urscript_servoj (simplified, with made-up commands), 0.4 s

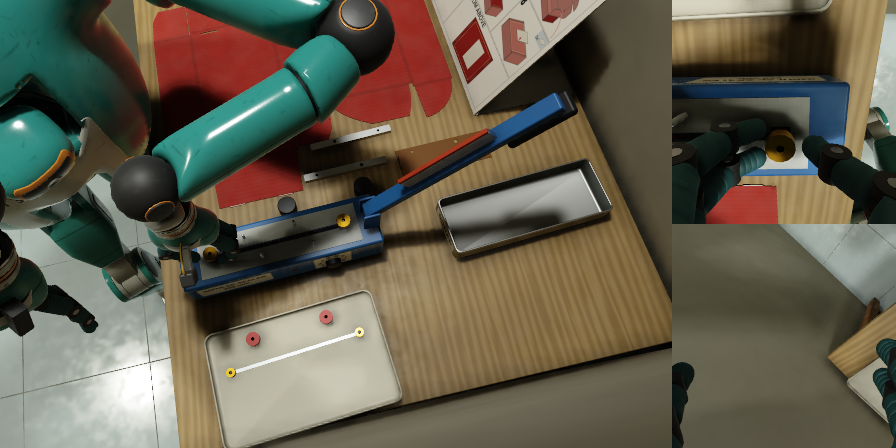R joints 121 41 -83 110 101 -107 -18, 391 -91 285, 20 -43 -88, -27 84 -48, 126, tips 0 -75 146, 12 74 147, -12 74 147. L joints 78 54 -69 130 -100 90 -24, 327 118 97, 1 -1 -100, -43 -90 0, 25, tips 0 22 145, 12 -21 146, -12 -20 147. Torso joints 473. Base. Camera 643 172 829, -30 17 -94, 58 81 -5
right: servoj([2.1131, 0.7174, -1.4492, 1.9228, 1.7705, -1.8649, -0.3072])
right: rq_move(0)
right: set_thumb([0.000, -0.075, 0.146])
right: set_index([0.012, 0.074, 0.147])
right: set_middle([-0.012, 0.074, 0.147])
left: servoj([1.3574, 0.9486, -1.1973, 2.2726, -1.7502, 1.5649, -0.4202])
left: rq_move(204)
left: set_thumb([0.000, 0.022, 0.145])
left: set_index([0.012, -0.021, 0.146])
left: set_middle([-0.012, -0.020, 0.147])
set_torso([0.473])
set_base([0.000, 0.000, 0.0000])

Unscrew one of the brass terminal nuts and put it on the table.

right: servoj([2.1155, 0.7187, -1.4480, 1.9243, 1.7712, -1.8659, -0.3060])
left: servoj([1.4113, 0.9716, -1.2581, 2.2777, -1.7267, 1.5154, -1.3206])
left: set_thumb([0.000, 0.021, 0.145])
left: set_index([0.012, -0.020, 0.146])
set_base([0.000, 0.000, 0.0003])
